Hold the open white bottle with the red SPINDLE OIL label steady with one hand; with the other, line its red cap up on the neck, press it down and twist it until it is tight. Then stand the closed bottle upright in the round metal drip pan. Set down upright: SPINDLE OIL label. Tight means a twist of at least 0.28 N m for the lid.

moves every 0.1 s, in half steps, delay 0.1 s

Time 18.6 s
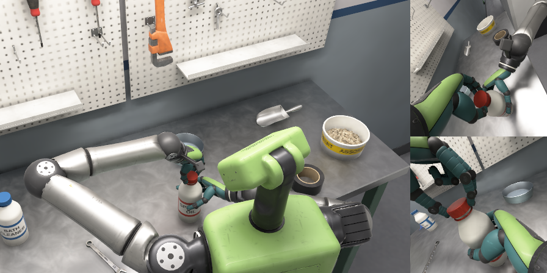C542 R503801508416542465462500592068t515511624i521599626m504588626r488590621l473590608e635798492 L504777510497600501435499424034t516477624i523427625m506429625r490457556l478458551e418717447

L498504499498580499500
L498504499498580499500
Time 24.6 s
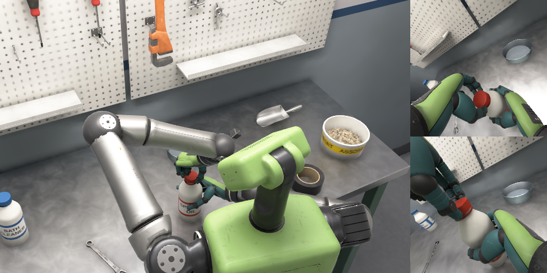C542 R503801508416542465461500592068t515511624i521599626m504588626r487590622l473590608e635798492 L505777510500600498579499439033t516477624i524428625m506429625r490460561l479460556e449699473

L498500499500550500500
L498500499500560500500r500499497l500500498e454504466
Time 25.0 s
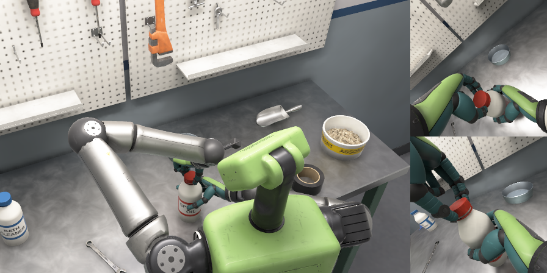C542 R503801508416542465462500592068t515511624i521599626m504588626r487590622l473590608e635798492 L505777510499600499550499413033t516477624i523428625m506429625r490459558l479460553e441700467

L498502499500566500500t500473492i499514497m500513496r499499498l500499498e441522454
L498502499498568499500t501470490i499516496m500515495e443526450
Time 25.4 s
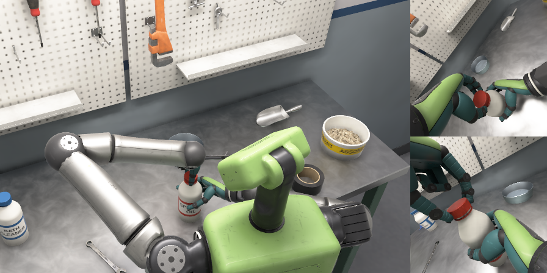C542 R503801508416542465462500592068t515511624i521599626m504588626r487590622l473590608e635798492 L504777510498600499501499400033t516477624i524428625m506429625r490458556l478459551e430704458

L498502499498568499500e461526458
L498502499498568499500m500517494e468522463
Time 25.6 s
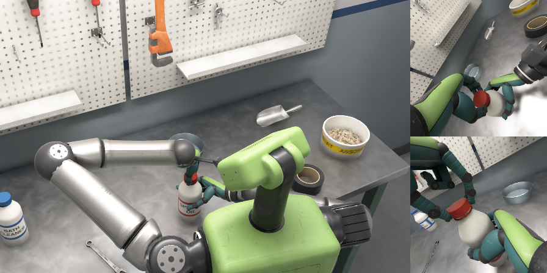C542 R503801508416542465462500592068t516511624i521599626m504588626r487590622l473590608e635798492 L504777510497600500475499403032t516476624i524428625m506429625r490457556l478459551e424707452

L498502499498566499500e477520473
Rt502541490 L500502500498568499500e481524483
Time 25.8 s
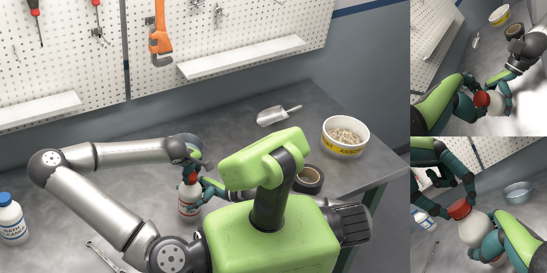C542 R503801508416542465462500592068t516511624i521599626m504588626r487590622l473590608e635798492 L504777510497600501451499413032t516476624i524427625m506429625r490457556l478458551e421709448

L500502500496568498500e487528495
L500502500496566498500t499468488i498518495m500516494e492532503
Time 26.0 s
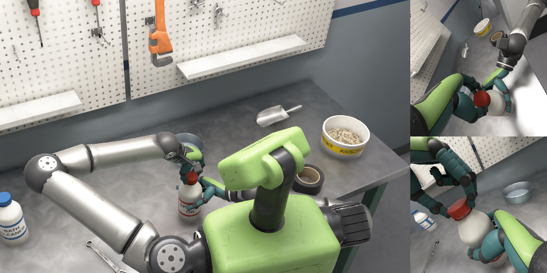C542 R503801508416542465462499592068t516511624i521599626m504588626r487590622l473590608e635798492 L504777510497600501432499427032t519476624i523427625m506430625r490457556l478458551e419712446

L501502498498560499500e495532511
L501502498500546500500t494468488e499526513
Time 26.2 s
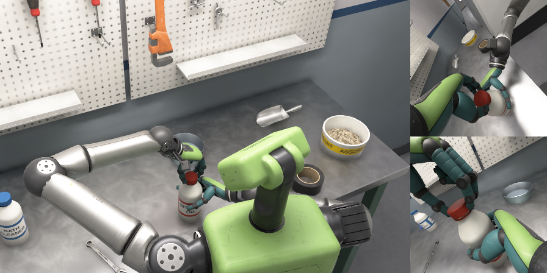C542 R503801508416542466462499593068t516510624i521599626m504588626r487590622l473590608e635799492 L504777511498600502417499445032t521476624i523427625m505431625r490457556l478458551e418715447

L501500498500536500500
L502500496497522501500t491468488m501514495
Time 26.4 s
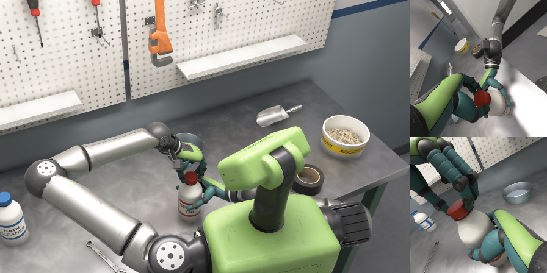C542 R503801508416542466462499593068t516510624i521598626m504587626r487590622l473590608e635799491 L503778511499600503408500460032t522476624i522427625m505431625r490457556l478458551e418719448

hold
Lt490468488
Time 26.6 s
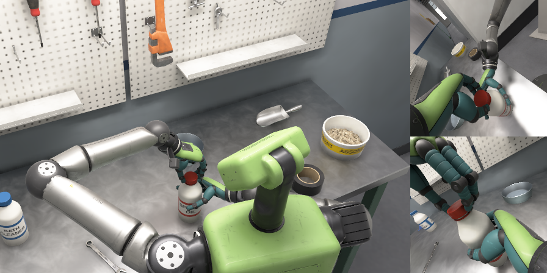C542 R503801508416542467463499593068t516510624i521598626m504587626r487590622l473590608e635799491 L503778511499600502407499462032t522476624i522427625m505431625r490457556l478458551e418719449

hold
Lt494474492i500515497m501511497
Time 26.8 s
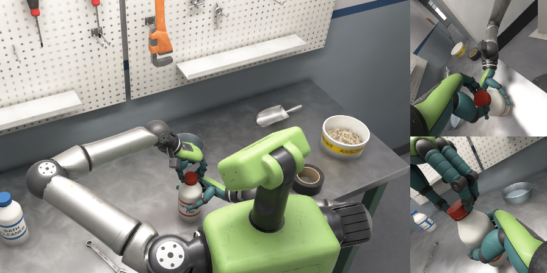C542 R503801508416542467463499593068t516510624i521598626m504587626r487590622l473590608e635799491 L503778511499600502407499462032t522476624i522427625m505431625r490457556l478458551e418719449

L501502498500502500500t496490498i500506499m500504499
L499502497499500502500t500501500i500499500m500499500
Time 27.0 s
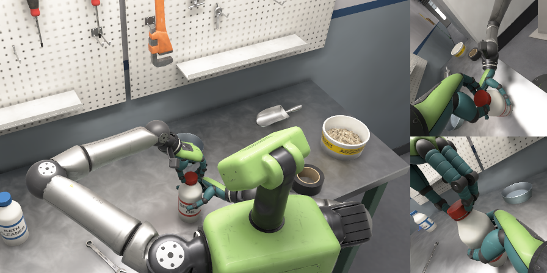C542 R503801508416542467463499593068t516510624i521598626m504587626r487590622l473590608e635799491 L503778511499600502407500462032t523476624i523427625m505431625r490457556l478458551e418719449

L500502496499496502500
L502502496499492502500t499502500i500498500m500498500
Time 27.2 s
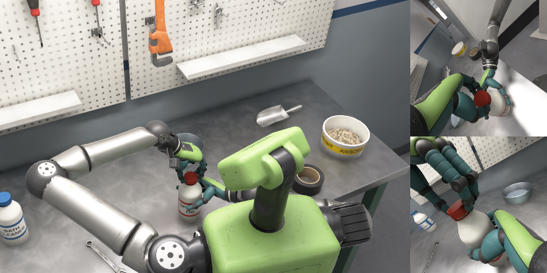C542 R503801508416542466462499593068t515510624i521598626m504587626r487590622l473590608e635799491 L503778511499600502408499461035t523478624i522426625m505430625r490457556l478458551e418719449

L501500498499488502500t499502500i500498500m500498500
L501500498500486500500t499506500i500495500m501495500r500501501l500500501
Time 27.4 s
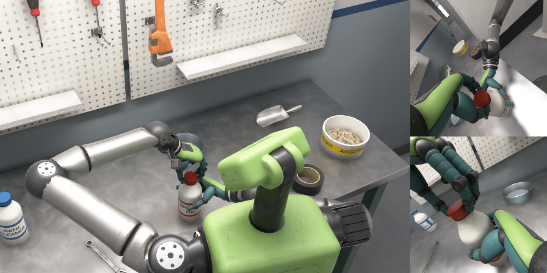C542 R503801508416542466462499592068t515510624i521598626m504587626r487590622l473590608e635799492 L504778511498600502409499458037t523479624i522425625m505429625r490457556l478458551e418719448

L501502498500486500500t496511500i500490500m501488500r500502504l500501503
L498500499500486500500t495514500i501485500m502481499
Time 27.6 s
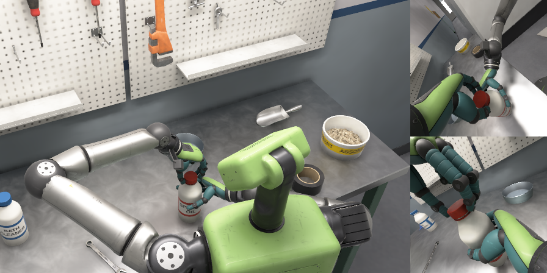C542 R503801508416542466462499592068t515510624i521598626m504587626r487590622l473590608e635799492 L504778510499600501412500453043t522482624i522422625m505425625r490457556l478459551e418718448

L499490502500488500500t495512500m501485500r500502506l501502506
L500478500499490502500t496507500i501495500m501493500r500500504l500501504
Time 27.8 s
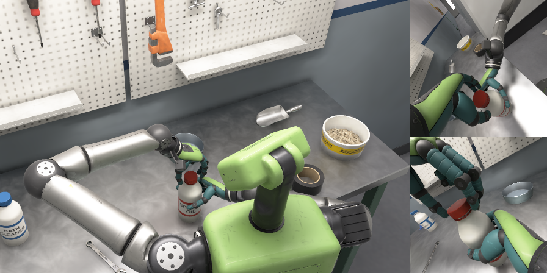C542 R503801508416542465462500592068t515510624i521598626m504587626r487590622l473590608e635798492 L504777510499600501415500448067t518493624i523410626m506411625r490459560l478460554e418717447

L495462496502494501500i500501500r500500504l500500503e501476487
L488450493504496500500m500501500r500500502l500500502
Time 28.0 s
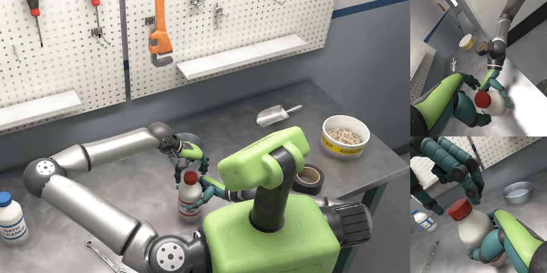C542 R503801508416542465462500592068t515510624i521598626m504587626r487590622l473590608e635798492 L503774510498600501416499446071t516495624i523409625m507409625r490459563l478461557e418716447

R500492500 L471450481510492498500t499500500i500501500r500501503
R499480502 L450456469515488495500r500500502
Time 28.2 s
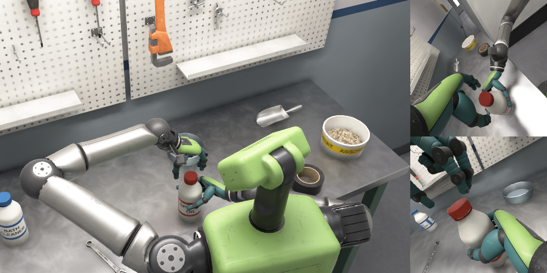C542 R503801508416542465461500592068t515510624i521598626m504587626r487590622l473590608e635798492 L502769509499600503417501444070t516496624i523411626m507410625r490459564l478460558e417713444

R500462511 L428462455520486493500m500501500r500500502l501500501
R500448526 L415470450525484493500
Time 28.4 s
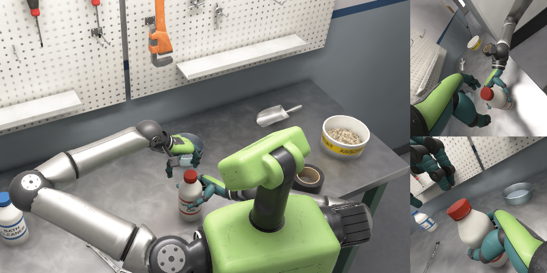C542 R503798509416542465461500592068t515510624i521598626m504587626r487590622l473590608e635798493 L495764505500599510420507440070t515496624i523411626m506410625r490460566l478461559e413714435

R503444551 L411474448527482492500
R504448573500502500500 L414474447527482492500
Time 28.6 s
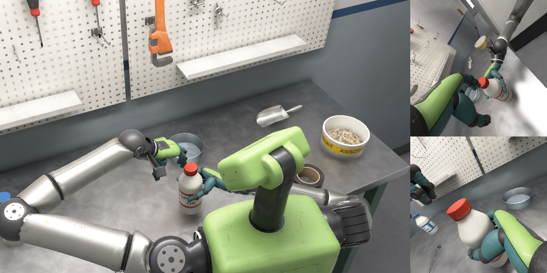C542 R503792512416542465461500592068t515510624i521598626m504587626r487590622l473590608e635795496 L486760500502598521425515436070t515496624i523411626m506411625r490460566l479461559e408720420

R504452588e500438548 L417474448525484493500
R502458594500502500500e498436547 L422476453522486494500
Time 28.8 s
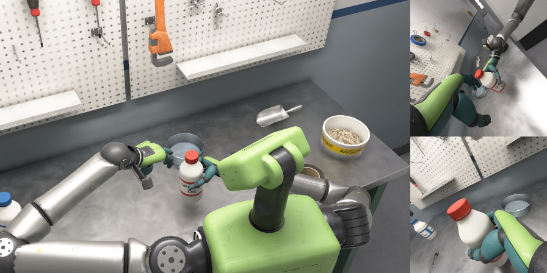C542 R503787521416542466462500593068t515510624i521598626m504587626r487590622l473590608e635789501 L476757494504595531430525433070t515496624i523411626m506411625r490460566l479461559e406729403

R498472599e489444541 L441484465518488494500
R493486601500504500500e481454535 L462490476510492496500
